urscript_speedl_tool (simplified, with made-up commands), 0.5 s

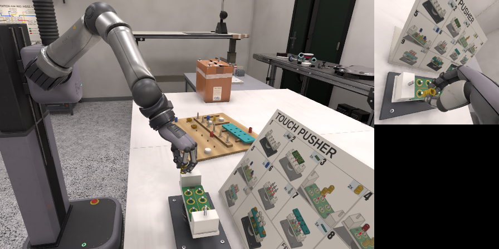R -4 335 515, 0 100 0, 86 1 -52, 10, tips 13 27 105, 20 50 106, 5 49 105, -9 35 50. Base. Camera 1220, 1 39 92, 100 -2 0

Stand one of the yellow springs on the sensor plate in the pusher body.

speedl(in_tool([-0.046, 0.059, 0.057, 0.00, 0.00, 0.02]), a=5)
rq_move(234)
set_thumb([-0.001, -0.003, 0.001])
set_index([0.000, 0.000, 0.000])
set_middle([0.000, 0.002, -0.002])
set_ring([0.000, -0.002, 0.006])
set_base([0.000, 0.000, 0.000])
